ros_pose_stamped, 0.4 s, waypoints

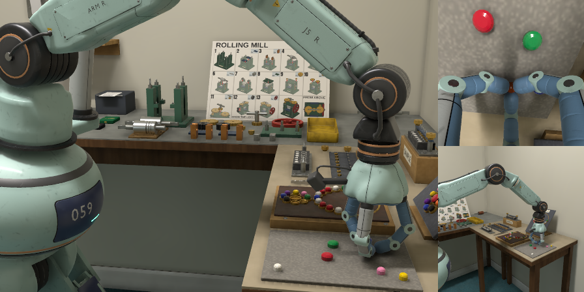R 607 -13 2, 0 0 -100, 16 99 0, 7, tips 0 -11 133, 10 6 133, -10 6 133. Camera 682 -789 367, -38 89 -25, 92 39 -1
pose: {position: {x: 0.6066, y: -0.0135, z: 0.0021}, orientation: {x: -0.081, y: -0.997, z: -0.001, w: 0.000}}
gripper: {position: 0.0074}
thumb: {thumb_x: 0.0000, thumb_y: -0.0113, thumb_z: 0.1328}
index: {index_x: 0.0102, index_y: 0.0059, index_z: 0.1328}
middle: {middle_x: -0.0104, middle_y: 0.0062, middle_z: 0.1330}

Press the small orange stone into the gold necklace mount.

pose: {position: {x: 0.6065, y: -0.0135, z: 0.0052}, orientation: {x: -0.076, y: -0.997, z: -0.001, w: 0.001}}
gripper: {position: 0.0000}
thumb: {thumb_x: 0.0000, thumb_y: -0.0098, thumb_z: 0.1308}
index: {index_x: 0.0068, index_y: 0.0039, index_z: 0.1297}
middle: {middle_x: -0.0070, middle_y: 0.0037, middle_z: 0.1300}
